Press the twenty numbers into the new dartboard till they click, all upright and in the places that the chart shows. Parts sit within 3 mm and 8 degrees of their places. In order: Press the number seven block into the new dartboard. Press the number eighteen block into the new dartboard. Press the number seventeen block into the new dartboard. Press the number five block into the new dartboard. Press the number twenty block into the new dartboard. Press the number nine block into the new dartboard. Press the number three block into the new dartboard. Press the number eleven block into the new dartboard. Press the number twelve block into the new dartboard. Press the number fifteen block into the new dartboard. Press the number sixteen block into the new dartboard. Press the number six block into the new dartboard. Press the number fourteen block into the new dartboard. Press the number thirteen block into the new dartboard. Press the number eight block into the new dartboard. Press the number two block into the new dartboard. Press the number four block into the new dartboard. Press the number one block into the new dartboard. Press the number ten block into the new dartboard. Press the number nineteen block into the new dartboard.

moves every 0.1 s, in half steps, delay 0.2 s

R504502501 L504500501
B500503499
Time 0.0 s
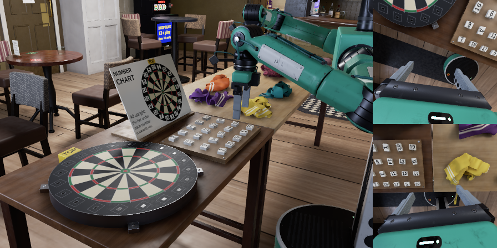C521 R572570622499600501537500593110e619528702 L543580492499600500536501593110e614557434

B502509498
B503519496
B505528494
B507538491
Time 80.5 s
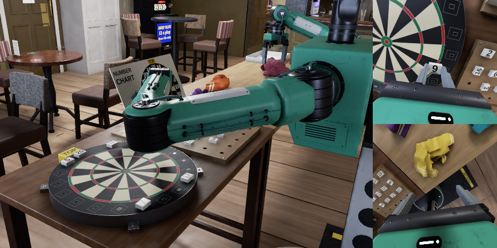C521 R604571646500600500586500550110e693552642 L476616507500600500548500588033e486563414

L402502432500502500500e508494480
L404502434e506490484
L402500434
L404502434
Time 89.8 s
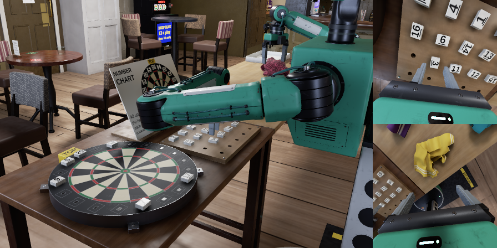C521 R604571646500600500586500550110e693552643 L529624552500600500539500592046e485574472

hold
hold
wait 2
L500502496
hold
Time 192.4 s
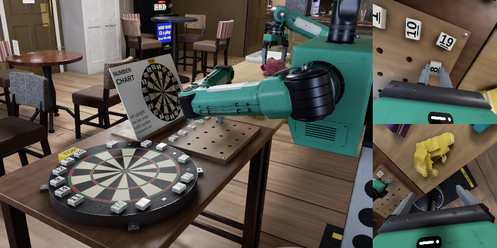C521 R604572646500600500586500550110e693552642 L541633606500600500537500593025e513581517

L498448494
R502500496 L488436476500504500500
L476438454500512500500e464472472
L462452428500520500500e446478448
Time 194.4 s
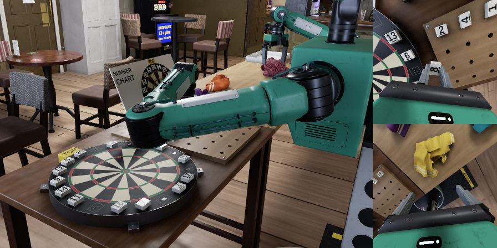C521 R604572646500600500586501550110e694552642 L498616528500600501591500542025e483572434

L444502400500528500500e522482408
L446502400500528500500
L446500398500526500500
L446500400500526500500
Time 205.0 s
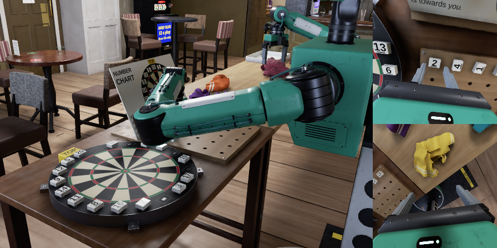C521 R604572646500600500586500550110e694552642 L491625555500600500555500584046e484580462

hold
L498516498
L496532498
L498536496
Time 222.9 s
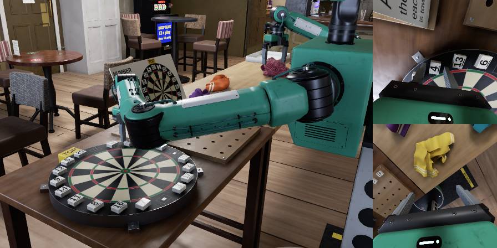C521 R604572646500600500586500550110e694553642 L451626531500600501586501450046e482573441

L502460500
L520456508500490500500
L546466518500478500500
L572482532500462500500
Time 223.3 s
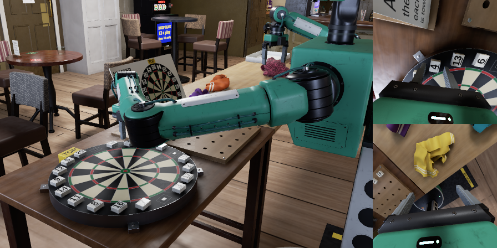C521 R604572646500600500586500550110e694553642 L451621531500600501587501450046e481570442

L588488544500450500500
L596496552500442500500e502514558
L594498556500440500500e504514566
L592500560500440498500e506514574
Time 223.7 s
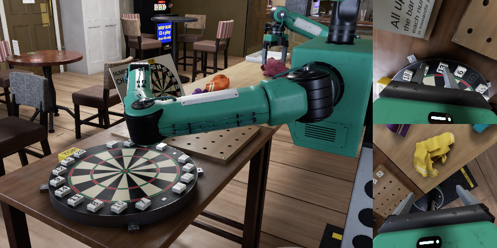C521 R604572646500600500586500550110e694553642 L466617539499600500597501477046e481572448

L590502564500440498500
L586502568500440500500
L584500572502438500500
L578500576502438500500
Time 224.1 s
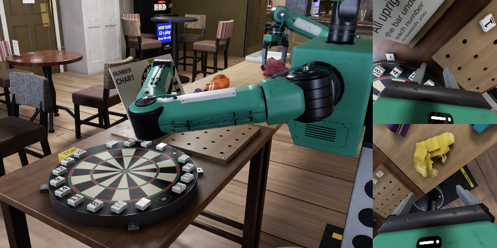C521 R604572646500600500586500550110e694552642 L484617553499600500598501520046e483574462

L574502580500440498500
L566504584500440498500e534510600
L560508584502440500500e538506598
L546516570502450502500
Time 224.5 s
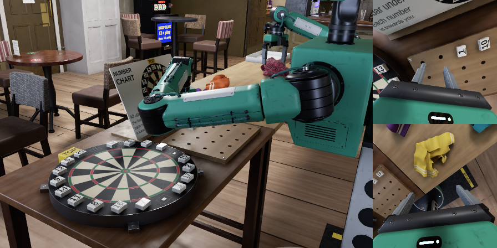C521 R604572646500600500586500550110e694552642 L500617569500600499580500560046e488577481

L534524552502462500500
L518528530502478500500
L508526510
L502520498
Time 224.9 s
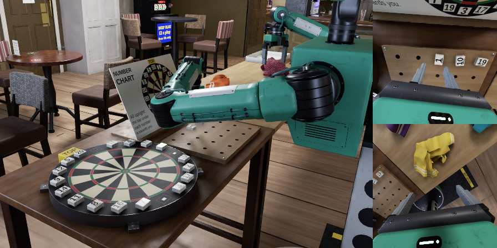C521 R604572646500600500586500550110e693552642 L509622584500600499555501583046e494579493

L502512496
hold
hold
hold
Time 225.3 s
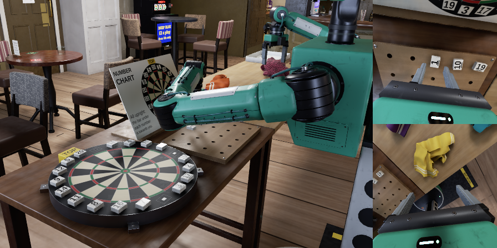C521 R604572646500600500586500550110e693552642 L509624584500600500555500583046e495581493

L496518498
L494536500500500498500
L496540500
L500528498
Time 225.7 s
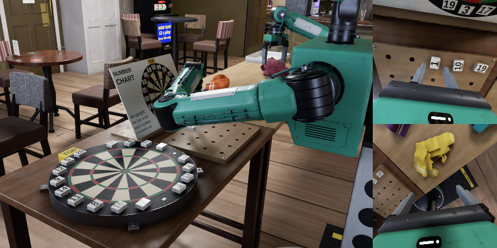C521 R604572646500600500586500550110e694552642 L508628585500600500555500583046e495583493

L502518498
R502500496 L502510498
hold
hold
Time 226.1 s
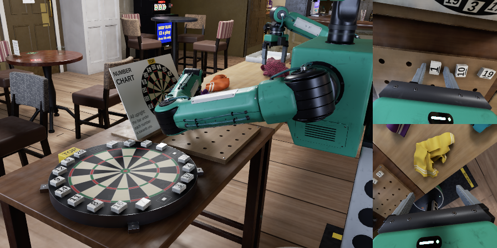C521 R604572646500600500586500550110e694552642 L508632585500600500555500583046e496585493

L500500496502500500460
L500500496502500500460
L500500496500500500460
L502500498500500500475
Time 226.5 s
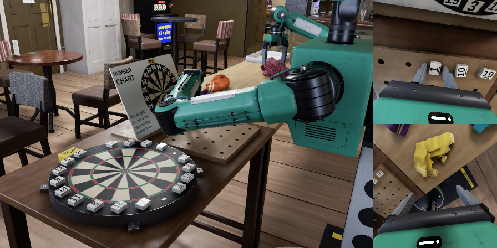C521 R604572646500600500586500550110e694552642 L508632585500600500555499583025e495585492

L502496498
L502474496
L498450494
L492438480500508500500e488468498
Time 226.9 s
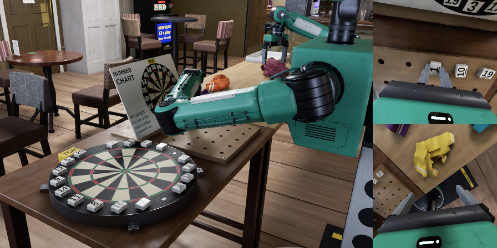C521 R604572646500600500586500550110e694552642 L508630585500600500555500583025e495584492

L482444460500516500500e478466478
L468456438500526500500e472476454
L456468422500532500500
L448482414498536500500
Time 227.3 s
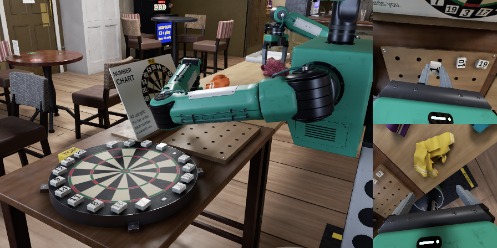C521 R604572646500600500586501550110e693552642 L504619578500600501564499577025e490578486

L442492414498538500500
L438498420500538500500
L434500422500538500500
L430502426500538500500
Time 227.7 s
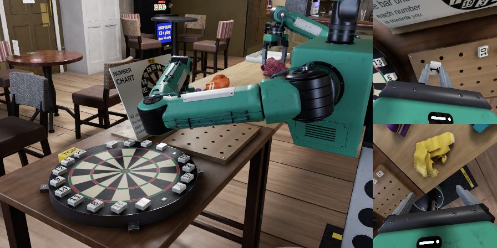C521 R604572646500600500586500550110e694552642 L491616559500600501584499554025e485576469

L426502428498538500500e490490440
L424502432498538500500e492486448
L422502436500538500500e494486454
L420502440500538500500
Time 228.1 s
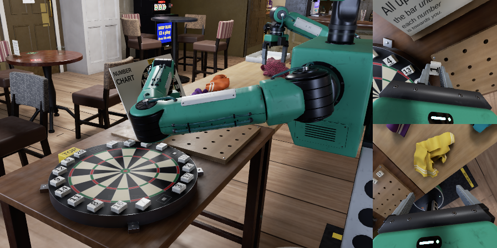C521 R604572646500600500586500550110e694553642 L477616546501600500595499533025e482574453

L416500442500538502500
L414500446500538502500
L412502448500538500500
L410502452500538500500
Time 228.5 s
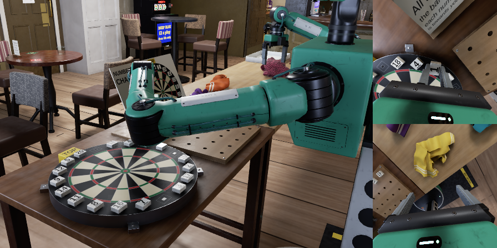C521 R604572646500600500586500550110e694553642 L460616535500600500600500506025e481571443

L410502454500538500500
L410502458500538502500
L412504460500538502500
L418506466500538502500
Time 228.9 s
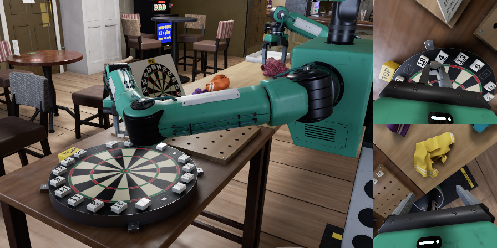C521 R604572646500600500586500550110e694553642 L440616525501600500598499479025e481569440

L428510472500536502500
L446516480500530502500
L464522486500522502500
L482524492500512500500e500504536
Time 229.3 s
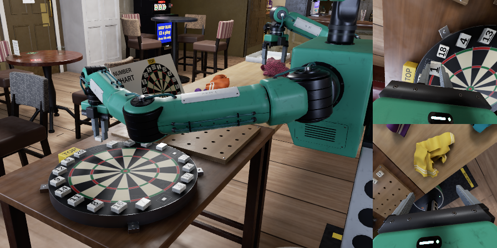C521 R604572646500600500586500550110e694553642 L424619519500600500588499453025e481568443

L496524496
L502514498
hold
L502500498502500500500
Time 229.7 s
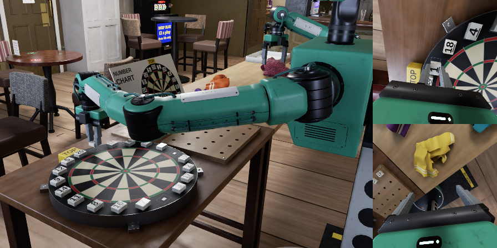C521 R604572646500600500586500550110e694553642 L423623519501600499587499450025e481569444

hold
hold
hold
hold
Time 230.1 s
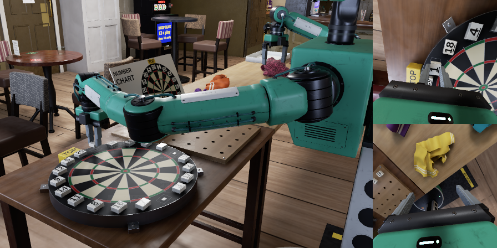C521 R604572646500600500586500550110e694553642 L423623519501600500587500450025e481569443

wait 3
L504500498
hold
hold
L502502498
hold
hold
L502504500
L502510500500502500500
L502514500
L502512498
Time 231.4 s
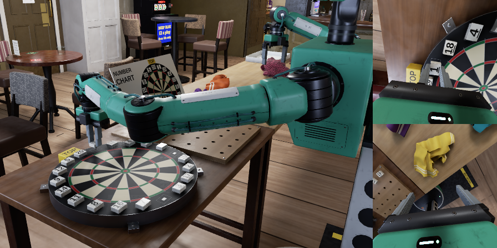C521 R604572646500600500586500550110e694553642 L423623519501600500587499450025e481569444

L502512498
L502514498
L502516498
L502512498
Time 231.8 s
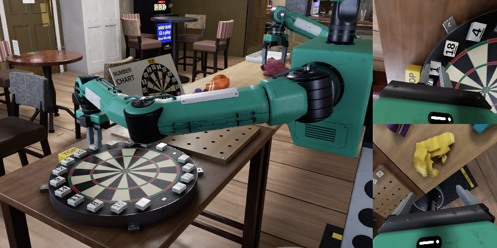C521 R604572646500600500586500550110e694553642 L422626519501600500586499450025e481570444

L504512498
L504518498
L504522498
L504528498
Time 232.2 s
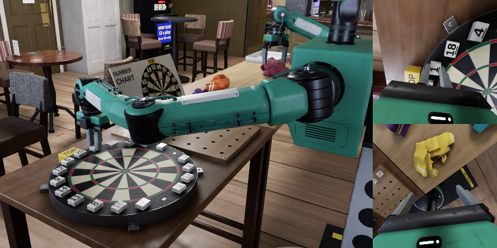C521 R604572646500600500586501550110e694553642 L422627519500600500586500450025e481571444

L504532498
L502502498500500500500
hold
hold
